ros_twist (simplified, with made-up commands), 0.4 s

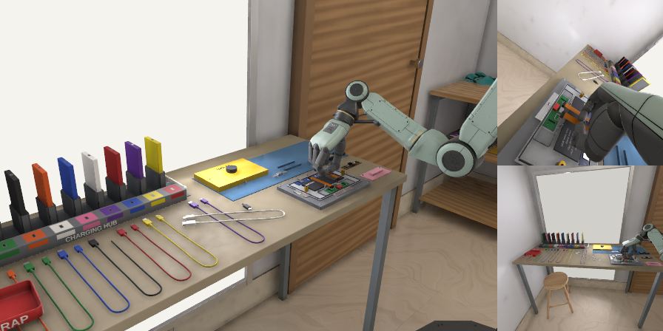R 510 -230 835, 4 2 -100, 79 61 4, 0, tips 23 44 128, 25 67 130, 8 52 82, -13 50 74. Base. Camera 767 991 1388, -2 -92 -39, -100 1 1

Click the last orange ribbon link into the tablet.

twist: {linear: {x: -0.004, y: 0.010, z: -0.016}, angular: {x: 0.00, y: 0.01, z: -0.01}}
gripper: {position: 0.000}
thumb: {thumb_x: 0.000, thumb_y: 0.000, thumb_z: 0.000}
index: {index_x: 0.000, index_y: 0.000, index_z: 0.000}
middle: {middle_x: 0.000, middle_y: 0.000, middle_z: 0.000}
ring: {ring_x: 0.000, ring_y: 0.000, ring_z: 0.000}
cmd_vel: {linear: {x: 0.000, y: 0.000}, angular: {z: 0.000}}
